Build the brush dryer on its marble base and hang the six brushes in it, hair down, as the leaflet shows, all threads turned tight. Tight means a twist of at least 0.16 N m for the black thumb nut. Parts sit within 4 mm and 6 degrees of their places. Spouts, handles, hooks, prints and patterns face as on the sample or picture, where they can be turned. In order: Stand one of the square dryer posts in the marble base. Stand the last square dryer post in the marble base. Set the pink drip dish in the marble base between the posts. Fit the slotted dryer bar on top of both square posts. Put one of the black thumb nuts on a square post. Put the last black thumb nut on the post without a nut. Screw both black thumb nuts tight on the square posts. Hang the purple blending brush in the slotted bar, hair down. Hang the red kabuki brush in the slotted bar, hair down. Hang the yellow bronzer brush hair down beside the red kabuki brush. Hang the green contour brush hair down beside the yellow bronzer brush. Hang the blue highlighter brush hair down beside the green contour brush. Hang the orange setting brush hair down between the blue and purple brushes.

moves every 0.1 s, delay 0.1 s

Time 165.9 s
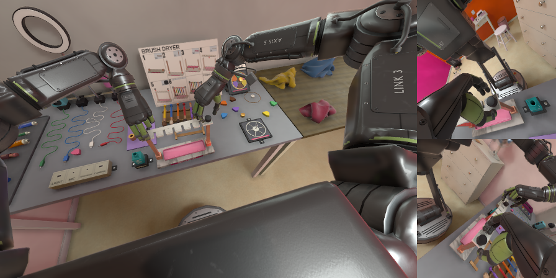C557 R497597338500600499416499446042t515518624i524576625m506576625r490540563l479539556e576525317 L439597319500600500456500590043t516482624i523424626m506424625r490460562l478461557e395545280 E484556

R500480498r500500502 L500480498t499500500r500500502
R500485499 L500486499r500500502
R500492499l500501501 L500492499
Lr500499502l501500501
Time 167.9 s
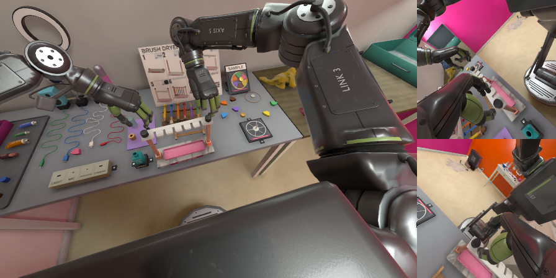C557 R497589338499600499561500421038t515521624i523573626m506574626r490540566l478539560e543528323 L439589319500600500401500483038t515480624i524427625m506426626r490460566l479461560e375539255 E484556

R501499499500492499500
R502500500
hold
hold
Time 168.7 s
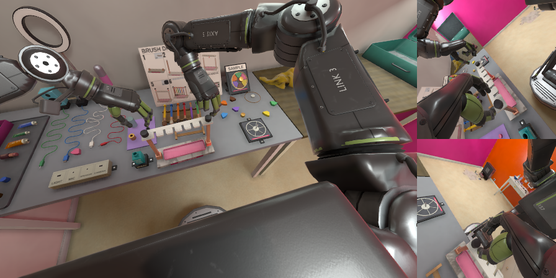C557 R497589338500600499567499426038t515521624i523573626m506574626r490540566l478539560e542528323 L439589319500600500403500478038t515480624i524427625m506426626r490460566l479461560e374538254 E484556

hold
R501500499 L501500499
R502505499 L502505498
R502511499 L502511498
R502515499 L502515498
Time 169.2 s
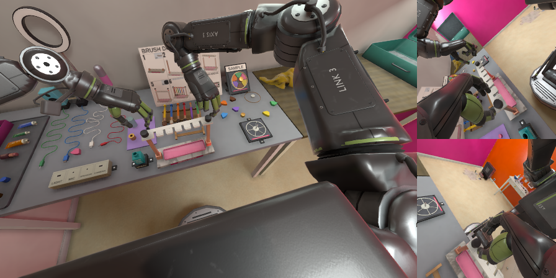C557 R497590338500600499567499426038t515521624i523573626m506574626r490540566l478539560e542528323 L439590319500600500403500478038t515480624i524427625m506426626r490460566l479461560e374539254 E484556

R501515499 L502515499
R501515499 L502515499e500503501
R501513499 L502513499
R501510499 L502510499
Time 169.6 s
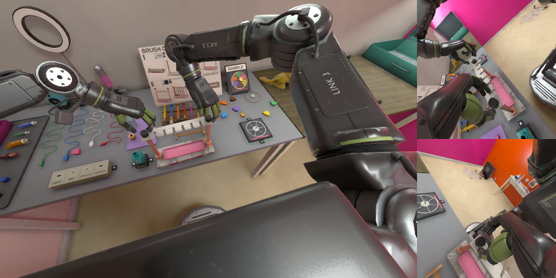C557 R497597338500600499567499426038t515521624i523573626m506574626r490540566l478539560e541532324 L440597319500600500403500478038t515480624i524427625m506426626r490460566l479461560e374541255 E484556

R501507499 L501507499
R502503499 L501503499
L501500499
hold
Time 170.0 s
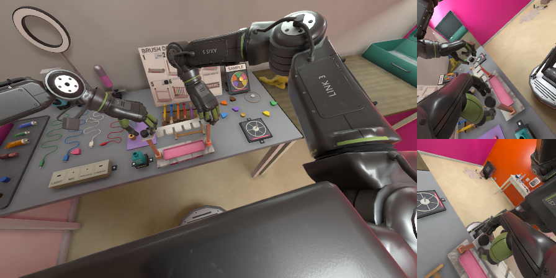C557 R497601338500600499567499426038t515521624i523573626m506574626r490540566l478539560e541534324 L440601319500600500403500478038t515480624i524427625m506426626r490460566l479461560e374543255 E484556

hold
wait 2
R501499500
L501499500
hold
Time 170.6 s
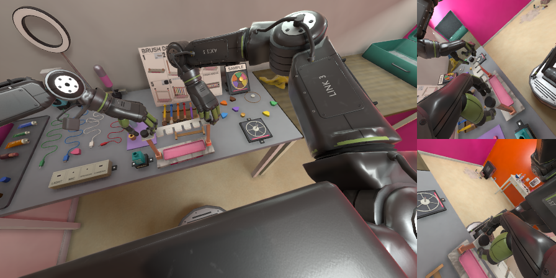C557 R497601338500600499567499426038t515521624i523573626m506574626r490540566l478539560e541534324 L440600319500600500403500478038t515480624i524427625m506426626r490460566l479461560e374543255 E484556

hold
hold
Rt500511500i500487499m500487499 Lt500489500i500510500m500511499
R501499499500501501500 Lt500490499i499504500m500506499r500500499l500500499
Rt500511500i500494499m500492499 Lt500497500i499503500m500504500
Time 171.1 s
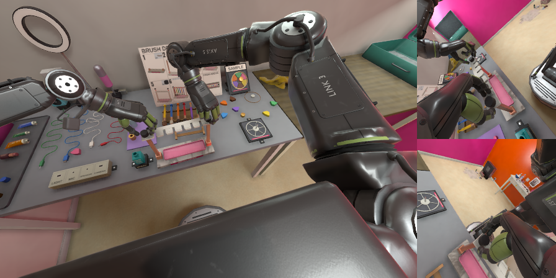C557 R497601338500600499567499425026t515526624i524566626m506567626r490540566l478539560e541534324 L440601319500600500403500478028t515475624i524432625m506432625r490460566l479461560e374543255 E484556

R502499499500501500500t500499500m500499500 Lt500497500i499502500m500502500
R502499499500502500500t501515495i499493498m500493497r500500499l501500499 L502498499t502481494i499511497m500510496r500500498l500500498
Rt503530487i498484495m499484493r500500497l501500497 Lt504465486i498518494m499517493r500500497l501500497
R501499500500501500500t505540479i497479492m499479489 Lt505461481i498519493m499517492r500500497
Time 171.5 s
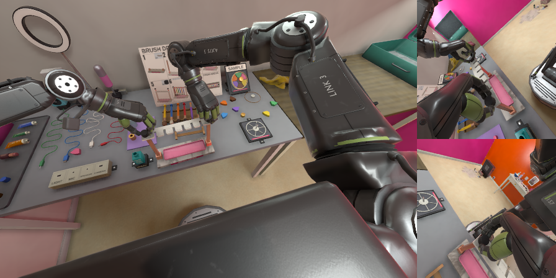C557 R497601338500600499565499424018t515531624i524563625m506563625r490540565l479539559e542534324 L440601319500600500403500478018t516470623i523437624m506438623r490460564l479461557e374543255 E484556

R501499500500503500500t505538480i496479491r500500497l501500497 Lt504465483i498517493m499514493r500500497l501499497
R502498499500512500500t505538481i496477491m498478489r500500497l501500498 Lt504465484i497519493m500515494r500500497
R502498499501521500500r500500497l500500498e508500500 Lt503468486i497518494m500513495r500500497l500499498
R501498499501525500500t506535483i496479492m497479490r500500497l500500498 Lt502472489i497516495m500511496r500500497l500500498
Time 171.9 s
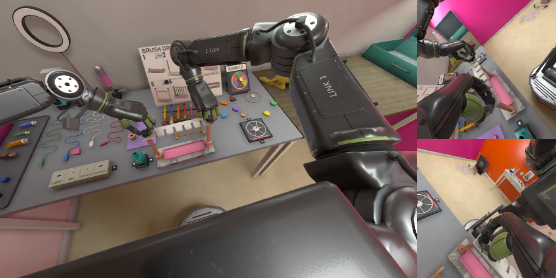C557 R498601338500600499555499417016t513532623i525561625m507563625r490540562l479539556e543534324 L440601319500600500403500478016t516469623i524437625m506439624r490460561l479460555e374543255 E484556

R501499499500526501500t508532486i495484494m498482492r500500497l500500498 Lt501476491i498512496m500508496l500500498
R500499498500526501500t508527489i496488495m500484493l500501498 Lt501481494i498509497m500505498r500499497l500499498
R499499498500525501500t510524491i498489496m501486494r500501498l500501498 Lt500486496i499506498m501502499
R499498499500516501500t511522492i498490496 Lt500489497i499505499m501501500l500499499
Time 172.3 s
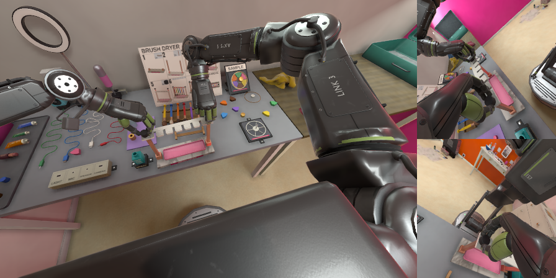C557 R498601338500600499516499401016t510531623i524560625m507564626r491540558l479540553e550535325 L440600319500600500403500478018t516471624i523438625m506439624r491459557l479459552e374543255 E484556

Rt512521493i498491497m499486494r499501498l500501499 Lt500490497i500504499m501500500r499499499l500499499
R499499498t512520494r499501499l500501499 Lt500489497m500501500
Rt512520493 Lt500487496m500502499r499498499
Rt506521492m499486494r500502499l500501499 Lt500484496i499506498m500503499
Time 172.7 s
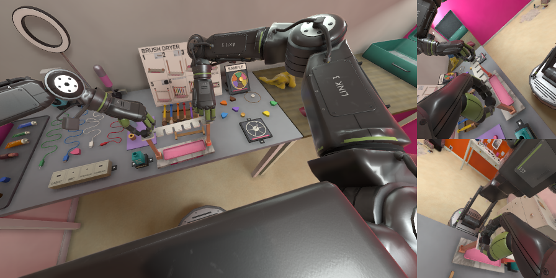C557 R498601338500600499511499401016t516531624i524559625m507564625r490542556l478542551e551535325 L440600319500600500403500477019t515472624i524438625m506438624r490457556l478458551e374543255 E484556

Rt503513496i499495498m499492497r500501500 Lt500491498i499503499m500502499r500499500
Rt500501500i500499500m500499500r500499500l500499500 Lt500499500i500501500m500500501r500501500
Rt500498500i500502500m500502500l500499501 Lt500502500i500498500m500498500
Rt500496500i500504500m500504500 Lt500504500i500496500m500495500r500501500
Rt500492500i500510500m500509500r500500502l501500501 Lt500506500i500491500m500491500r500501502l500501501
Rt500492500i500512500m500507500r500499504l500500503 Lt500506499r500501504l500502504
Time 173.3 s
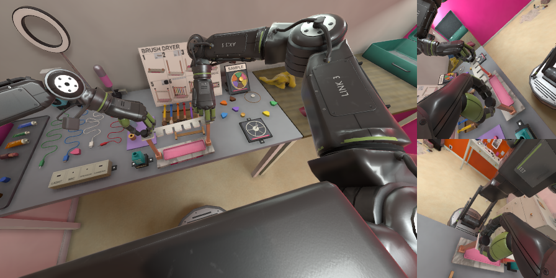C557 R497601338499600499511499401023t515527624i524563625m507567625r490541557l478541552e551535325 L440600319500600500403500478026t515476624i524435625m506435624r490458556l478458551e374543255 E484556

Rt500495500m499504500r500498504l501499503 Lt500503500m500495501l501503504
Ri499503500r500500506l501497504 Lt500500501i500498500r500501506l501501505
Rm500499500r500500504l501498503 Lt500499500
Rr500501503l501499503 Lt500499500r500500504l500500503
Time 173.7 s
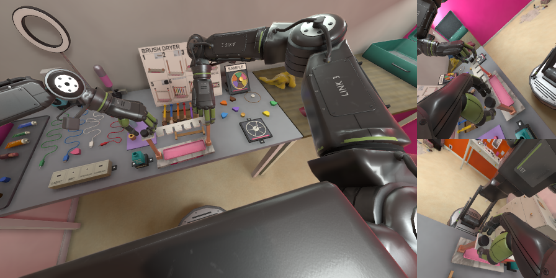C557 R497601338499600499511499401037t515521624i524573625m506573626r490540563l479539556e551535325 L440600319500600500403500478037t515480625i524428625m506428625r490460562l479461556e374543255 E484556

Rr500500502 Lr500500502
Rr500500502l500500502 Lr500500502l500500502
hold
R501496499t500498501i500503501m500503500 L501496499t500503500i500497500m500496500
R501490499l500501501 L501490499
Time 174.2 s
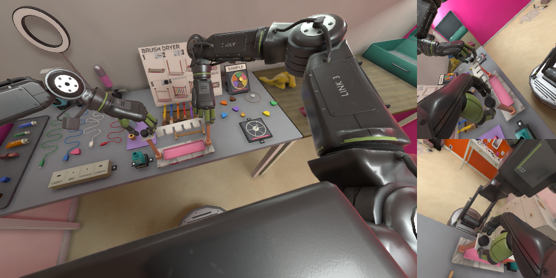C557 R497601338500600499511499401037t515521624i523572625m507572625r490540566l479538559e551535325 L440600319500600500403500478036t515479624i524428625m506428625r490460566l478461559e374543255 E484556

R501483499t500498500 L501483499
R501478499 L501478499
R501478499 L501478499
R501482499e497491498 L500482499
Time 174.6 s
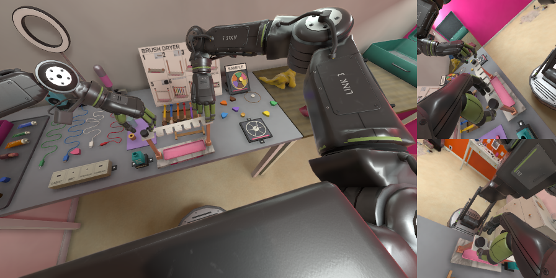C557 R497593338499600499511499401042t515518624i523575626m507575626r490540566l479539560e551531324 L440593319500600500403500478042t515482624i524425625m506424626r490460566l478461559e374540254 E484556

R501488499e497492498 L501487499
L501493499
R501498499
hold
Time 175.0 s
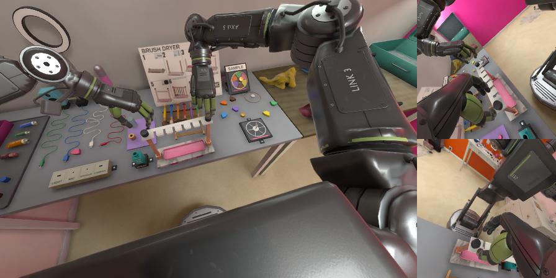C557 R497589338499600499511499401042t515518624i523575626m507575626r490540566l479539560e551529323 L440589319500600500403500478042t515482624i524425625m506424626r490460566l478461559e374539254 E484556

hold
B501502498
L501499499 B506509494
B514519487
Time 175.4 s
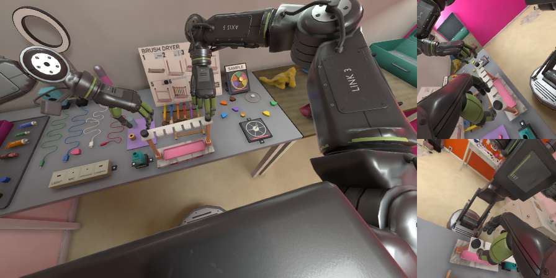C557 R497589338499600499511499401042t515518624i523575626m507575626r490540566l479539560e550529323 L440589319500600500403500478042t515482624i524425625m506424626r490460566l478461559e373539255 E484556

B522529479
B529537472
B534543468
B537548465
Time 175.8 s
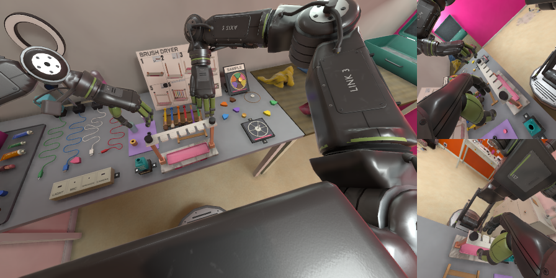C557 R496589339499600499511499401042t515518624i523575626m507575626r490540566l479539560e548529324 L439589319500600500403500478042t515482624i524425625m506424626r490460566l478461559e371539258 E484556

B539550463
B539549463
B537546465
B533542468
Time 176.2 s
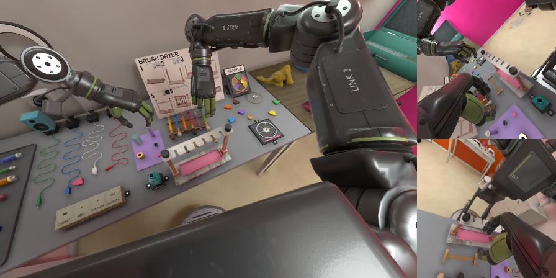C557 R497589338500600499511499401042t515518624i523575626m507575626r490540566l479539560e552529323 L440589319500600500403500478042t515482624i524425625m506424626r490460566l478461559e375539255 E484556

B528537472
B521529479
B514519486
B506508494
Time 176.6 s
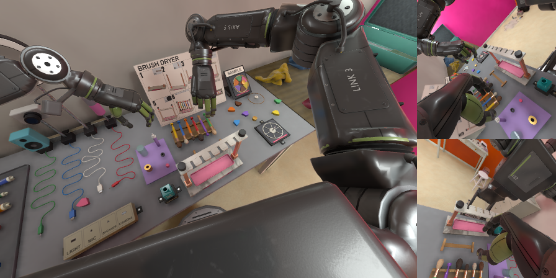C557 R498590338500600499511499401042t515518624i523575626m507575626r490540566l479539560e553528322 L441589318500600500403500478042t515482624i524425625m506424626r490460566l478461559e375538254 E484556

hold
hold
hold
hold
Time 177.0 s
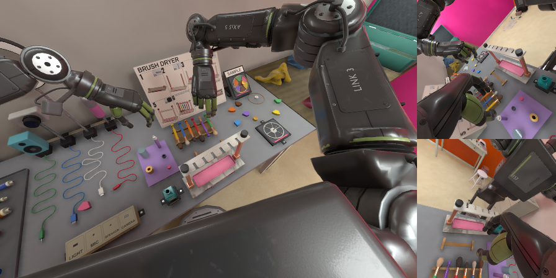C557 R498589338499600499511499401042t515518624i523575626m507575626r490540566l479539560e551528323 L440589318500600500402500478042t515482624i524425625m506424626r490460566l478461559e373539255 E484556

R497500501500500499500
hold
hold
hold
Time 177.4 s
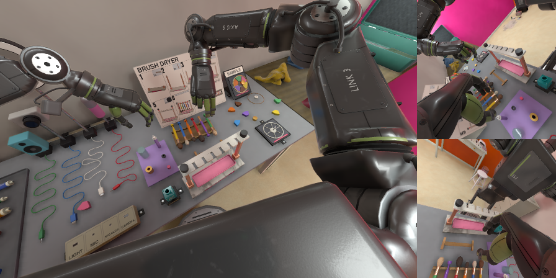C557 R497590338500600499511499401042t515518624i523575626m507575626r490540566l479539560e551529323 L440589319500600500403500478042t515482624i524425625m506424626r490460566l478461559e374539254 E484556

R502499498
R502499499t500504500i500495500m500496500 L501499498
R503500498500496501500t500506500i500494500m500495500 L495498492
R506501497501491501500i500494500m500494500 L488497483500501500500
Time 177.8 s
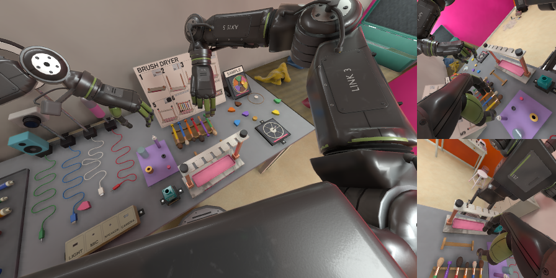C557 R497589338500600499511499401040t515519624i523574626m507574626r490540566l479539560e551528323 L440589318500600500403500478042t515482624i524425625m506424626r490460566l478461559e374539254 E484556

R510501494501486502500t500505500i500496500m500495500 L481496473500502500500
R512501493501483503500t500501500m500499500 L476496467500502500500
R513502493501481503500t500505499i500496499m499497499r500500499l500500499 L474495466500503500500
R513502494501481503500t500501500i500498500m500499500r500501500 L473495467500503500500
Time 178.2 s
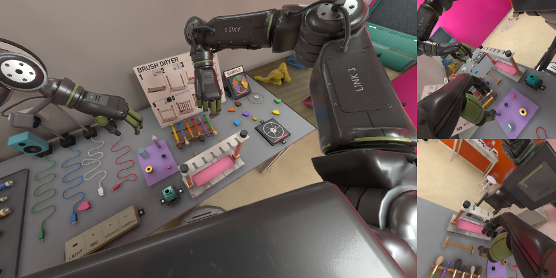C557 R501591336496600500533502406028t515525624i523567626m507568625r490540566l479539560e554528323 L431588307500600500402500480042t515482624i524425625m506424626r490460566l478461559e367541239 E484556

R511502496501481503500t500506499i500497499m500496499r500500499 L477495472e493501469
R509502496501481502500t500500501i500501500m500500501r500500501l501500500 L484496478499501500500
R507502497501481502500m500501500 L492497487
R506502498502481502500
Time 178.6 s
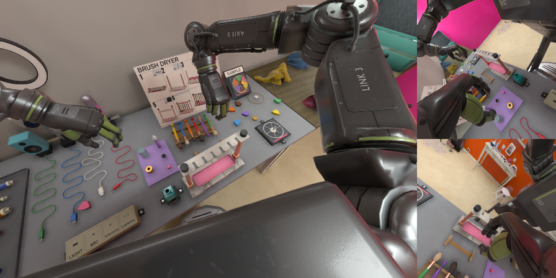C557 R505592335492600500556505417021t515529624i523565625m506565625r490540566l479539559e556528323 L422586297501600500402501483042t515482624i524425625m506424626r490460566l478461559e365542229 E484556

R505503499502481502500t500499500 L501499499
R505503500501481502500
R504506502501482501500
R504508505502482501500e495500501
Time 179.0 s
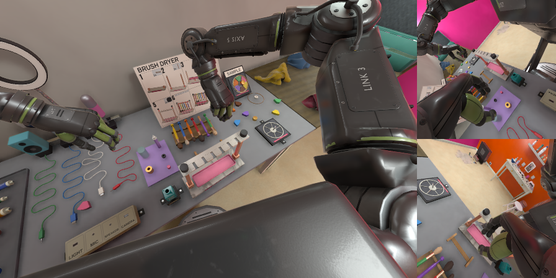C557 R507593335489599500579509439025t515527625i523566625m506567625r490540566l479539559e557528323 L421586296501600500401501483042t515482624i524425625m506424626r490460566l478461559e365542228 E484556

R503512509502481500500
R503514513502481500500
R503516515502481500500
R503517516502481500500
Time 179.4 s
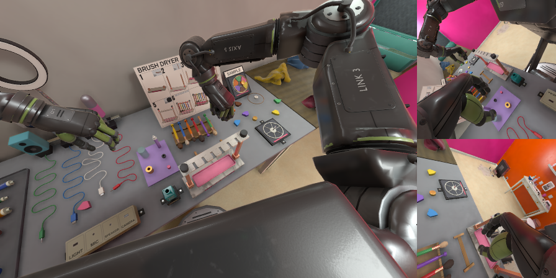C557 R508599340488599499593510464025t515527625i523566625m506567625r490540566l479539559e555530324 L421586296501600500401501483042t515482624i524425625m506424626r490460566l478461559e365542228 E484556

R501518516502481499500
R498520517502481498500
R493524519502481497500
R489528521502482496500
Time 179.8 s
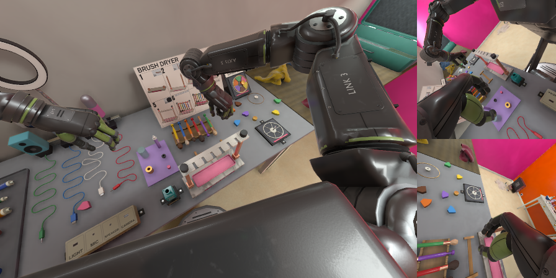C557 R507608347491600498599509492025t515527625i523566625m506567625r490540566l479539559e550534325 L421586296501600500401501483042t515482624i524425625m506424626r490460566l478461559e365542228 E484556

R483532522502482495500
R479535523502482494500
R476536524502482494500
R476537523502483494500
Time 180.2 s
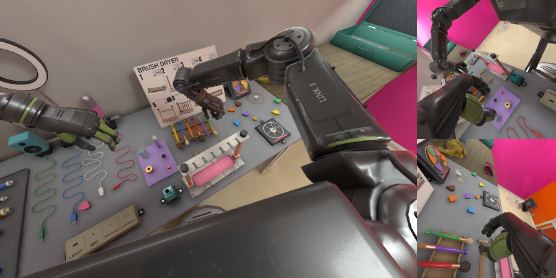C557 R500623357500600498598501519025t515527625i523566625m506567625r490540566l479539559e535545325 L421586296501600500401501483042t515482624i524425625m506424626r490460566l478461559e365542228 E484556

R480536520502485495500
R484534516502488496500e472537491
R491528510501492498500e483534493
R497520504501496499500e491526495
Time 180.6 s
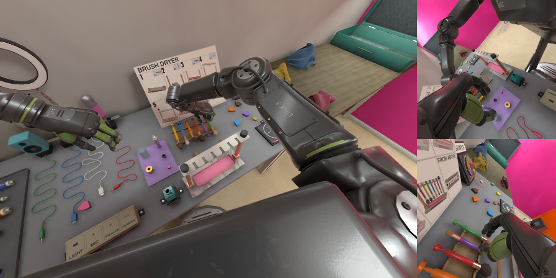C557 R492638366507600500592493539025t515527625i523566625m506567625r490540566l479539559e524559322 L422586296501600500401501483042t515482624i524425625m506424626r490460566l478461559e365542228 E484556

R500510502e497514496
hold
hold
hold
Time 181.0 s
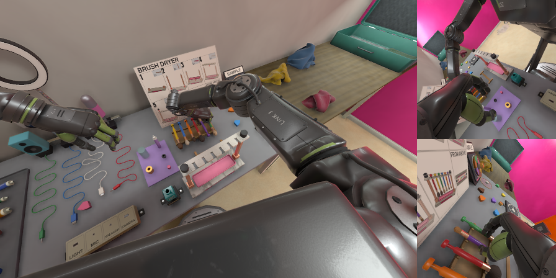C557 R491643367508600501591492541025t515527625i523566625m506567625r490540566l479539559e523563321 L422586296501600500401501483042t515482624i524425625m506424626r490460566l478461559e365542228 E484556

hold
hold
R501504500
R500510500e495514496
R500514500e498518494
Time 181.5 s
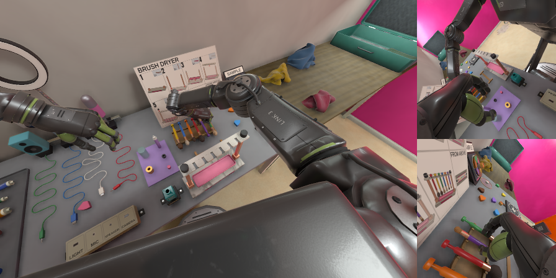C557 R491644367508600501591492541025t515527625i523566625m506567625r490540566l479539559e522565320 L422587296501600500401501483042t515482624i524425625m506424626r490460566l478461559e365542228 E484556

R501514500e498518494
R501511500e498514494
R501507499e498511496
R501503499
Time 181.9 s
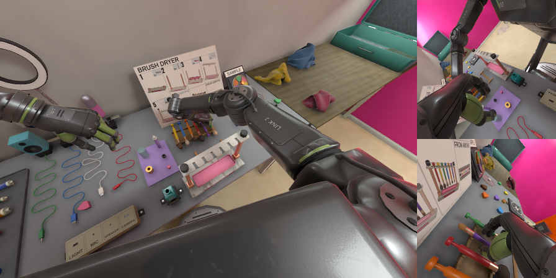C557 R491650367508600501591492541025t515527625i523566625m506567625r490540566l479539559e522570319 L422586296501600500401501483042t515482624i524425625m506424626r490460566l478461559e365542228 E484556

hold
hold
R502501499
hold
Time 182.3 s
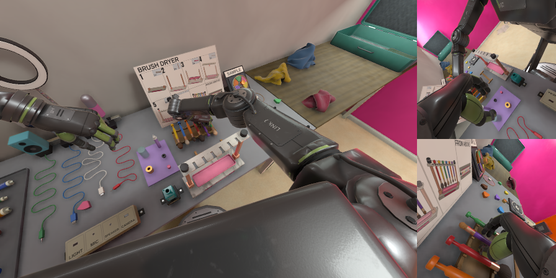C557 R491650368508600502591492541025t515527625i523566625m506567625r490540566l479539559e521571318 L422586296501600500401501483042t515482624i524425625m506424626r490460566l478461559e365542228 E484556

Rt500506500i500495500m500496501
hold
R502501499t500506500i500495500m500495500
Rt500505500i500495500m500494500e501506498
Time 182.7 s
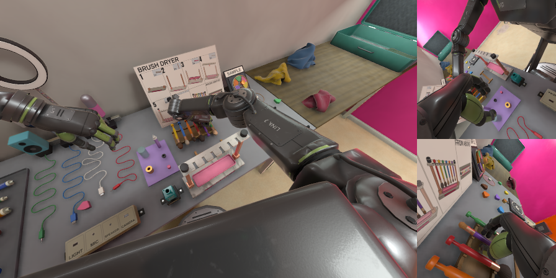C557 R491650367508600502591492541016t515532625i523562625m506563626r490540566l479539559e522571318 L422586296501600500401501483042t515482624i524425625m506424626r490460566l478461559e365542228 E484556

Rt500505500i500495500m500495500
Rt500503500i500495500m500495500
Rt500505498i500499499m500498499r500500499
Rt501510496i499497498m499497497r500500498l500500499
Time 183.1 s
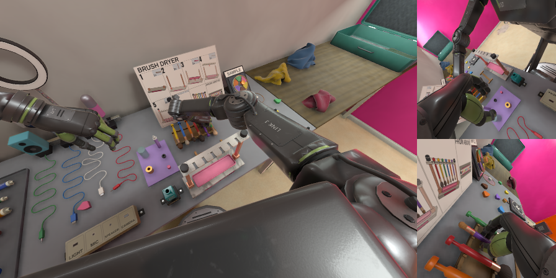C557 R491651367508600501591492541010t515533625i524558626m507558626r490540566l479539559e522573318 L422586296501600500401501483042t515482624i524425625m506424626r490460566l478461559e365542228 E484556

Rt501515495i499495498m499495497r500500497l500500497
Ri499494498r500500497
Rt501511497m500494498r500500497l501500497
R501495499r500500497
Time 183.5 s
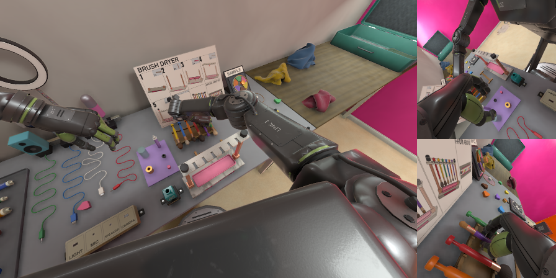C557 R491651367508600501591492541007t515536624i524559625m506559625r490540563l479539557e522573318 L422586296501600500401501483042t515482624i524425625m506424626r490460566l478461559e365542228 E484556

R502489499t501511496i499494498r500500497l500500498
R503482499500501502500r500500497l500500498
R505477498498505506500
R507477498496508510500r500501497l500501498
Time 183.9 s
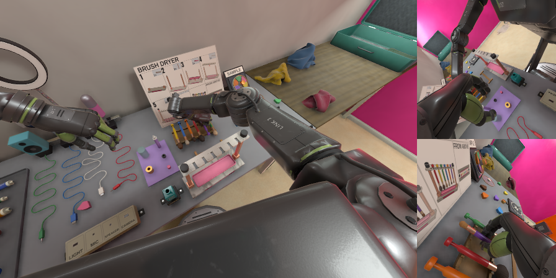C557 R491647367507600501591493540007t515536624i524558625m506559625r490540560l479540554e525570320 L422586296501600500401501483042t515482624i524425625m506424626r490460566l478461559e365542228 E484556

R508484498495511512500
R509491497494512513500
R509495496493512514500r499501499l500501499
R508496496493512514500
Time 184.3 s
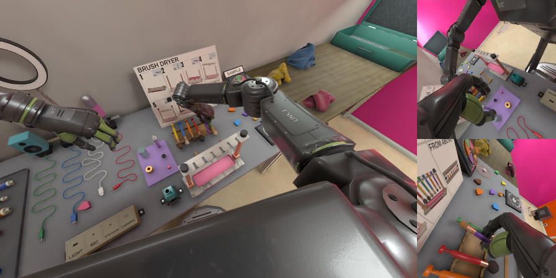C557 R493640366490599495596511526007t515536624i524558625m506559625r490541557l479540552e535566323 L422586296501600500401501483042t515482624i524425625m506424626r490460566l478461559e365542228 E484556

R508496496493512514500
R509496496493512514500r500502499l500501499
R509496497494512514500
R509496497494512513500
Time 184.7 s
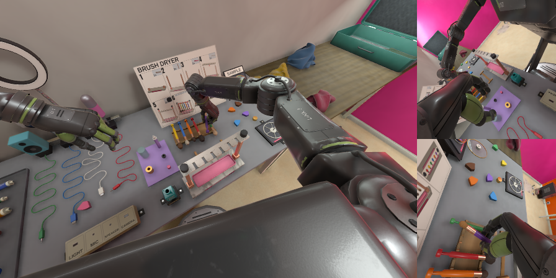C557 R495638364465593489593535504007t515536624i524558625m506559625r490542556l478542551e549566325 L421586295501600500401501483042t515482624i524425625m506424626r490460566l478461559e365542228 E484556

R510496496494511513500
R512497495494511514500
R515497494494512515500
R518497494494512515500
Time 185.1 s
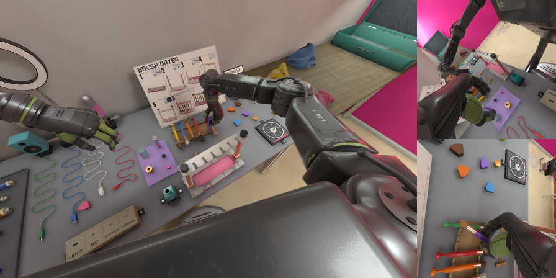C557 R499637363445583489583553484007t515536624i524558625m506559625r490543556l478542551e562568323 L421586295501600500401501483042t515482624i524425625m506424626r490460566l478461559e365542227 E484556

R521498494495511515500
R523499494496511515500
R524499493496511515500
R523499493496511515500
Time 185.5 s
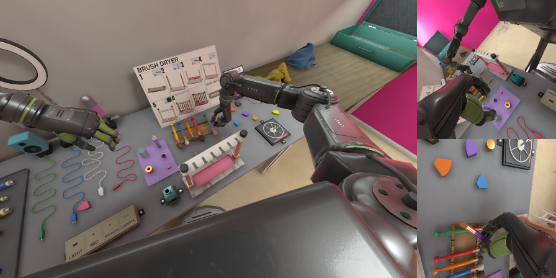C557 R507636361427568495566568467007t515536624i524558625m506559625r490543556l478542551e579572317 L421586295501600500401501483042t515482624i524425625m506424626r490460566l478461559e365542227 E484556

R523499493496511515500
R523499492496511515500
R523499492496511515500
R524498490496511515500
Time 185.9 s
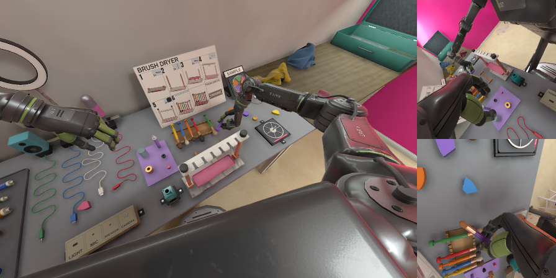C557 R515635359415552504545577455007t515536624i524558625m506559625r490543556l478542551e590574311 L421586296501600500401501483042t515482624i524425625m506424626r490460566l478461559e365542228 E484556

R525497487495511515500
R527497483494511514500
R528496478493512513500
R529495474492512512500
